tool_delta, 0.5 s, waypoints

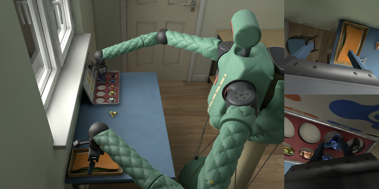R -291 1175 1654, 1 100 0, -55 0 83, 51. L -217 1005 739, -26 97 -1, -5 0 100, 110. Base. Camera 1217, 1 63 78, 100 -2 0

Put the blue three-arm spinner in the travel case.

R499501511500500500490 L500500500
